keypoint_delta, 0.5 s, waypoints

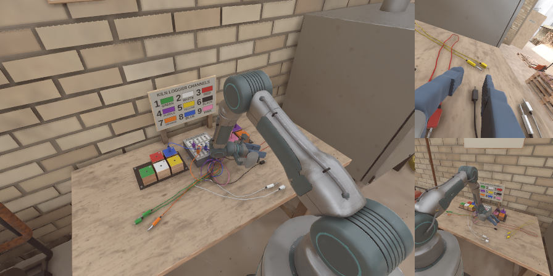R 254 691 691, 91 38 18, 24 -10 -97, 41. Base. Camera 760, -2 64 77, 100 3 0

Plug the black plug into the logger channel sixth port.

R503513495500499502501498502
